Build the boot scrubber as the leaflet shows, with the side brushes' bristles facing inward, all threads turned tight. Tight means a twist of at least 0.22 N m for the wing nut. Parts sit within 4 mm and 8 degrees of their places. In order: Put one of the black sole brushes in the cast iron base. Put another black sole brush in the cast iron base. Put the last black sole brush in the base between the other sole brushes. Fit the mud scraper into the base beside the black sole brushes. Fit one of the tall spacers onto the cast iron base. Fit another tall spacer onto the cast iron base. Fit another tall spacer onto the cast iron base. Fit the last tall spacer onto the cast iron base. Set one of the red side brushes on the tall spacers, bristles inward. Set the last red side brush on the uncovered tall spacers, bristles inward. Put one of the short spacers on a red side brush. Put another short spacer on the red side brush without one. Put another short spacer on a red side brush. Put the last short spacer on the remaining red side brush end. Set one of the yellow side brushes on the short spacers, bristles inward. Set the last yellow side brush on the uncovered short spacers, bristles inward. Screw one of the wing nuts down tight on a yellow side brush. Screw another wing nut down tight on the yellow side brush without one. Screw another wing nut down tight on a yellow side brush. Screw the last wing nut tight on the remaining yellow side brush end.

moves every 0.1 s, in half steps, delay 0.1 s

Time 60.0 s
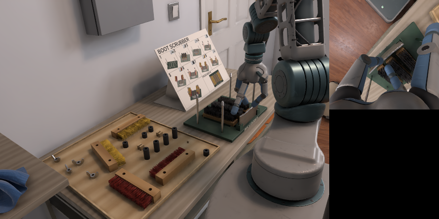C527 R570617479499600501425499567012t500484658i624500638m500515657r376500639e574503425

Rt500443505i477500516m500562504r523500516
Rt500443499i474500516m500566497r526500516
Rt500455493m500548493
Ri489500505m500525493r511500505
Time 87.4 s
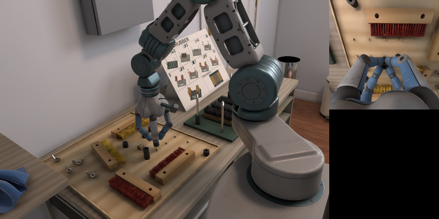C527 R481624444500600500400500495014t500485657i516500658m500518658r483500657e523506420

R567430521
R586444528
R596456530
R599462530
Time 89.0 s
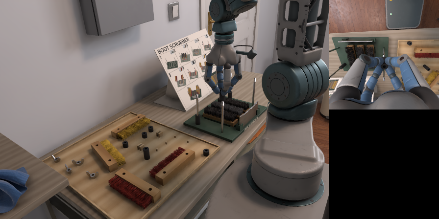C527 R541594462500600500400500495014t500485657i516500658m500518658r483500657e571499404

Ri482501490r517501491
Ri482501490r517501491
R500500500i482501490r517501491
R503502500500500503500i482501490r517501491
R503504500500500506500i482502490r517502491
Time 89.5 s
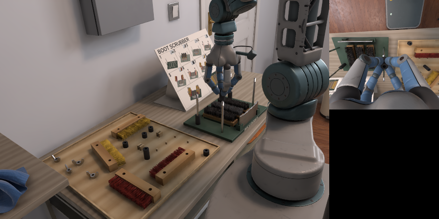C527 R541594462500600500400500495014t500485657i516500658m500518658r483500657e571499404

R504506499500500506500i482502490r517502491
R504508499500500506500i482502490r517502491
R503512500501500504500i482502490r517502491
R503514500i482502490r517502491
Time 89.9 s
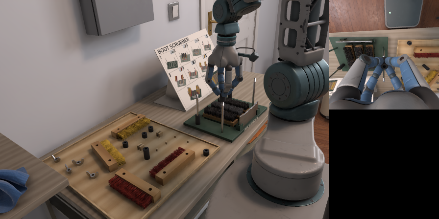C527 R542596462496600500400496495014t500485657i516500658m500518658r483500657e572499404

Ri482502490r517502491
Ri482502490r517502491
Ri482502490r517502491
Ri482502490r517502491
Ri482502490r517502491
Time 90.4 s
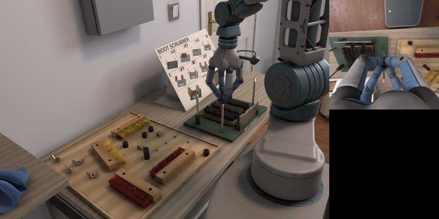C527 R542597462495600501400495495014t500485657i516500658m500518658r483500657e572499404

R499510499i482502490r517502491
R499528499i482502490r517502491
R497550500i482502490m500480488r517502490
R500570500i482502490r517502491
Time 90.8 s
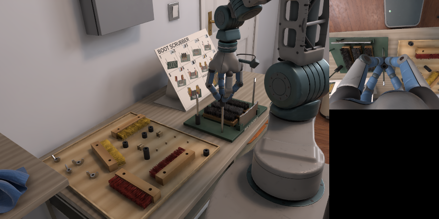C527 R542601462495600500400495495014t500485657i516500658m500518658r483500657e571499405

R500582500501500499500i482502490r517502491
R500586500i482502490r517502491
R500580500i482502490r517502491
R500566500i482502490r517502491
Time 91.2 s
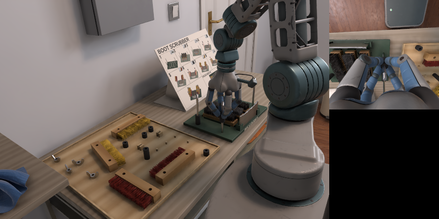C527 R542619462496600500400496495014t500485657i516500658m500518657r483500657e566500416

R501548499i482502490r517502491
R500530500i482502490r517502491
R500516500i482502490r517502491
R500508500t500507496i487502493m500485492r512502494
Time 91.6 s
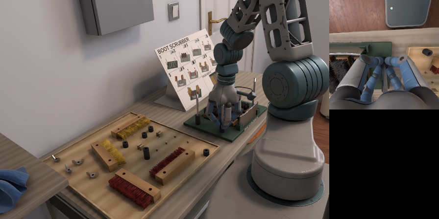C527 R542628462496600501400496495014t500485657i516500658m500518657r483500657e562503424

Ri487502493r512502494
Rt500507497i487502494r512502494
Rt500508497i486502493m500483491r513502494
Rt500506498i490502495m500487494r510502496
Rt500502499i496501498m500496498r503501498
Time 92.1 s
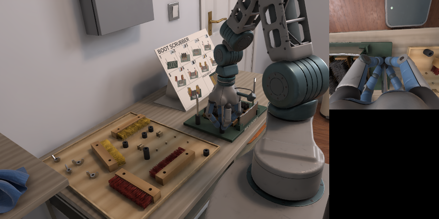C527 R542629462496600501400496495015t500484658i516500658m500518657r483500657e562504425

Rt500499500i501500500m500501500r499500500
Rt500497500i503500500m500503500r497500500
Rt500495500i505500500m500505500r495500500
Rt500491500i508500500m500507500r492500500
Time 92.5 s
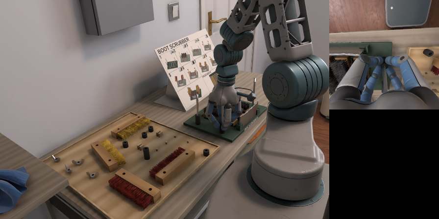C527 R542628462496600501400496495019t500483658i518500658m500520658r481500657e562504425

Rt500494500i506500500m500505500r495500500
Rm500501500r498500500
R500496500
R500482500
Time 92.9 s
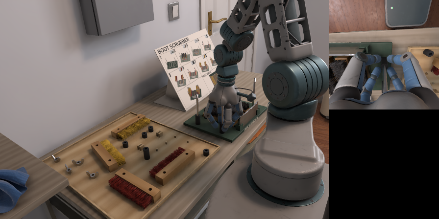C527 R542629462496600501400496495031t500476658i524500658m500526658r475500657e562504425

R500462500
R499436499
R499414499
R497400500
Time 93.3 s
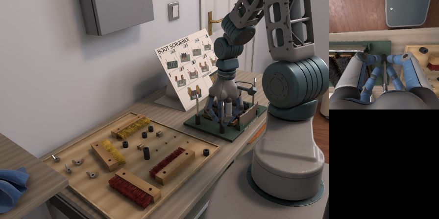C527 R542621462496600501400496495030t500476658i525500658m500525657r475500657e564501418

R490398498
R469408490e520494453
R443424478
R421452468497500497500
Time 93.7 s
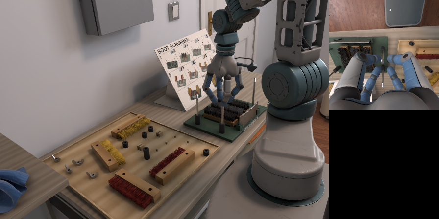C527 R539600461495600502400496495030t500476658i525500658m500525657r475500657e570499405

R404480465
R397498463
R399504461499500499500
R399504459
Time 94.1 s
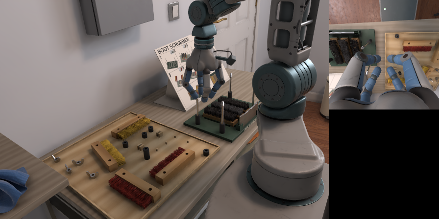C527 R521594454497600501400497496030t500476658i525500658m500525657r475500657e565498404

R398504460499498499500
R399504461
R399506461
R400508460500500500500
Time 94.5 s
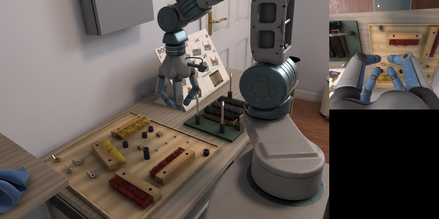C527 R499595446499600500400499495030t500476658i525500658m500525657r475500657e553499407

R403512460
R411528466500500500500
R425550473500500500500
R451570482
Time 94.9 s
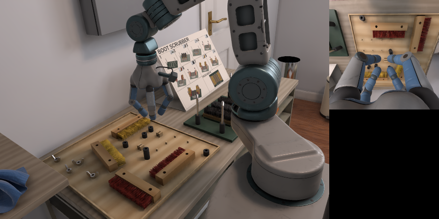C527 R479598437500600500400500495030t500476658i525500658m500525657r475500657e537500410

R474582489500500500500
R492580497
R499570501
R504552502
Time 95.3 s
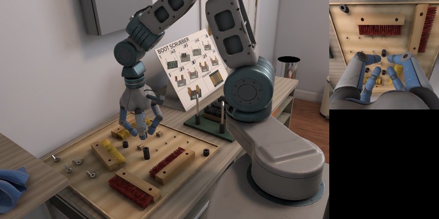C527 R472612434501600500400501495030t500476658i525500658m500525657r475500657e523503413

R503534500
R503516500
hold
hold
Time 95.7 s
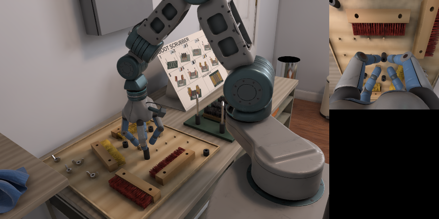C527 R472622435500600500400500495030t500476658i525500658m500525657r475500657e518505415

R500500500
hold
R500510500t500499500i501500500m500501500r499500500
R500526500500498500500
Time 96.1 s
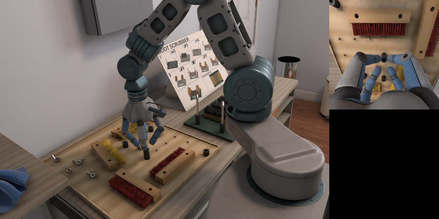C527 R472622435500600500400500495030t500476658i525500658m500525657r475500657e518505415

R499534499e484518512
R499534499
R503524500
hold
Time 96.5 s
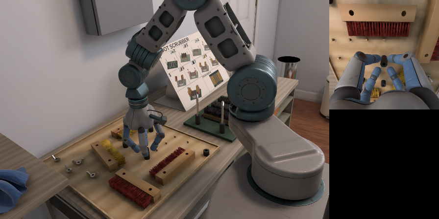C527 R472629434500600500400500494032t500475658i526500658m500525658r474500657e515508417

R500502500
hold
hold
Rt500506500i494500500m500495500r505500500
hold
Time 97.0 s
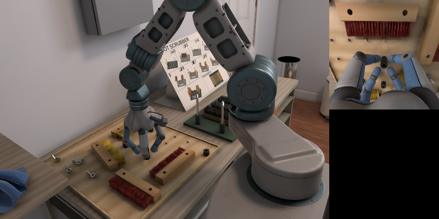C527 R472630434500600500400500494032t500475658i526500658m500525658r474500657e514509418

Rt500506500i494500500m500495500
Rt500506499i494500499m500495500r505500500
Rt500506500i494500500m500495500r505500500
Rt500506500i494500500m500495500
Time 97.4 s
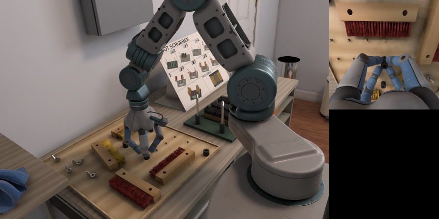C527 R472630434500600500400500494020t500482658i519500658m500520658r479500657e514509418

Rt500500499i500500499m500500499r505500500
Rt500505497i492500496m500492496r506500497
Rt500510494i485500492m500485492r513500493
Rt500512494i482500491m500482491r515500491
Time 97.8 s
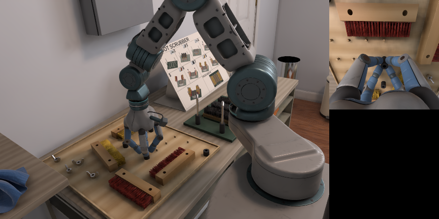C527 R472630434500600500400500494016t500484658i518500658m500519658r483500658e514509418

R500496500t500509496i486500493m500486493r511500494
R500482500
R501462501
R511440506
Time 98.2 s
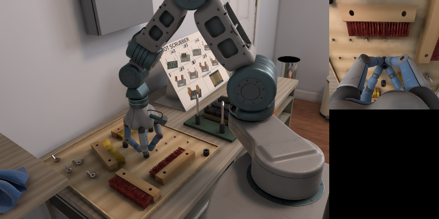C527 R472627434500600500400500494015t500484657i517500658m500518658r483500657e515508417

R526424517
R551432533t500510495i485500492m500484492r513500493
R572450548t500511495i483500491m500482491r515500492
R583468557t500512494i481500490m500481490r516500491
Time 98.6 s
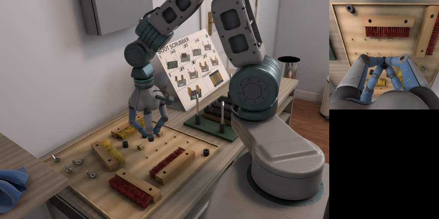C527 R479613439500600500400500494015t500485657i517500658m500518657r483500657e528503415

R587478559
R590482559
R590484559
R590484559
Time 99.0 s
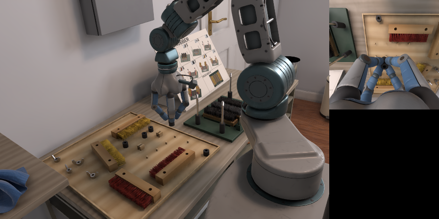C527 R498609452500600500400500494014t500485657i517500657m500518657r483500657e542501416

R587482559
R587482559
R589482558
R590482559500502500500
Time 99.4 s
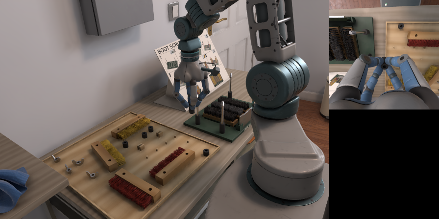C527 R517605464500600500400500494014t500485657i517500657m500518657r483500657e552500416

R590482559
R587482559
R587482559
R587482559
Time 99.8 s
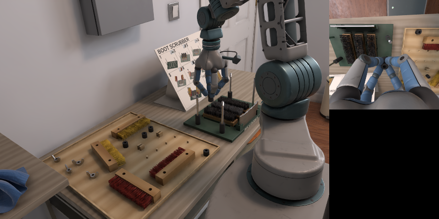C527 R535601477499600500400499495014t500485657i517500657m500518657r483500657e560501419

R587484559
R587482559
R587482559e535516530
R590482559
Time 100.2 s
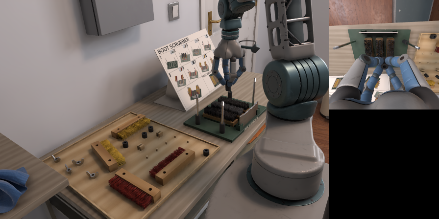C527 R554597490499600500400499495014t500485657i517500657m500518657r483500657e566502424

R590482559
R586482557t500510495i483501491m501482491r514501493
R582484556t500511494i481501489m501480489r516501491
R574486550i481501489m501480489r516501491
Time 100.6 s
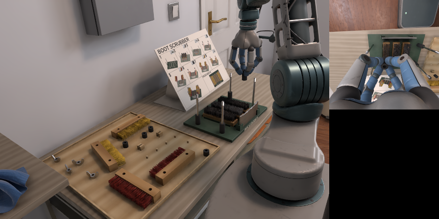C527 R573593502499600499400499495015t500485657i517500657m500518657r483500657e574507432

R559492539i481501489m501480489r516501491
R533506522i481501490m501481490r516501492
R509518508
R501514501t500509495i484501491m501483491r513501493
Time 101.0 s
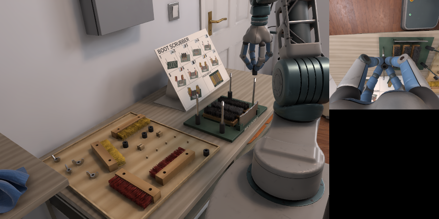C527 R583593509499600499400499495014t500485657i516500657m500518657r483500657e578511439

Rt500507496i487501493m501486493r511501494
R500500500i487501493m501486493r511501495
Rt500508497i487501493m501486493r511501495
Ri486501493m501486493r511501495
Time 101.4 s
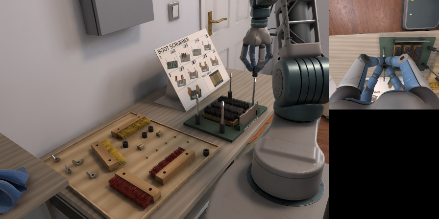C527 R583594509500600500400500495015t500484657i517500657m500518657r483500657e578511439

Ri487501493m501486493r511501494
R501504499501502504500i487501493m501486493r511501494
R503508497501502507500i487501493m501486493r511501494
R506508498500500508500t500509496i486501493m501485493r512501494
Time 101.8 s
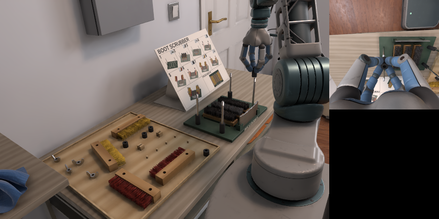C527 R583595509498600500400498496015t500484657i517500657m500518657r483500657e579511439

R503510500t500508496i486501493m501486493r511501495
R501514501500500503500i486501493m501486493r511501495
R500514500i486501493m501486493r511501495
Ri487501493m501486493r511501494
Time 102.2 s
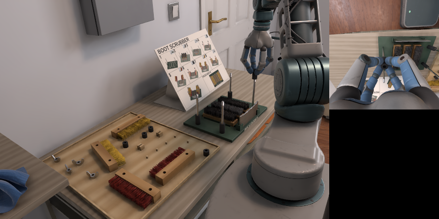C527 R584598509495600500400495495015t500485657i517500657m500518657r483500657e581512440

Ri487501493m501486493r511501494
Ri487501493m501486493r511502494
R500500500i486502493m501486493r511502495
R500502500i486502493m501486493r511502495
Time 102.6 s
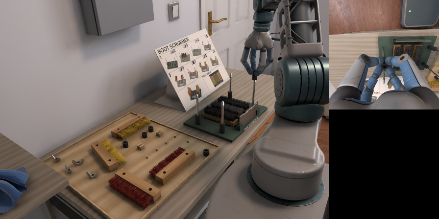C527 R584598509495600500400495496015t500485657i517500657m500518657r483500657e581512440

R500518500i486502493m501486493r511502495
R501538499i487502493m501486493r511502494
R501560501i487502493m501486493r511502494
R500582500i486502493m501484492r512502494
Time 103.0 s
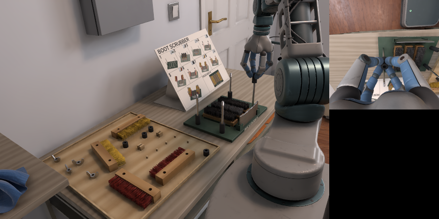C527 R584603509495600500400495496015t500485657i517500657m500518657r483500657e581513441

R500588500501500501500i486502492m501484492r512502494
R499584499t500509495i484502491m501483491r514502493
R500570500t500510495i482502490m501481490r515502492
R500556500t500511494i482502490m501480489r516502491
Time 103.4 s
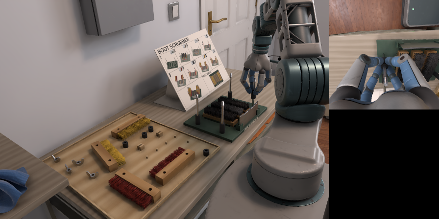C527 R584621509494600500400494495015t500485657i516500657m500518657r483500657e582518447

R500540500i482502490m501480490r516502492
R500526500t500509496i484502492m501483492r513502494
Rt500507497i487502493m501486493r511502495
Ri487502493m501485492r511502495
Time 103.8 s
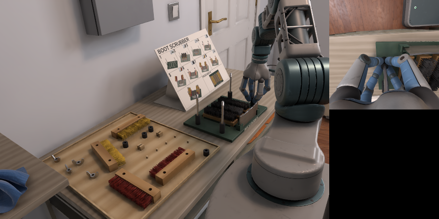C527 R584629509494600500400494495015t500485657i516500657m500518658r483500657e582522450

Ri486502493m501484492r512502495
Ri486502494m501485493r511502495
Ri486502494m501485493r511502495
Rt500504498i493501496m501492496r506501497
Rt500500499i500500499m500500499r500500499
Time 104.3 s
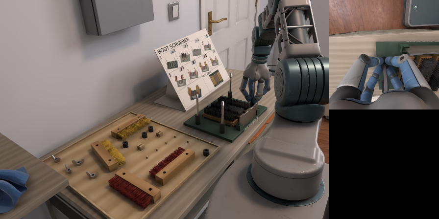C527 R584629509494600500400494495016t500484657i517500658m500519658r483500657e582522450

R500502500t500498500i502500500m500502500r498500500
Rt500496500i504500500m500504500r496500500
Rt500492500i507500500m500506500r493500500
Rt500492500m500506499r493500500
Rt500495501i504500500m500502500r496500501
hold
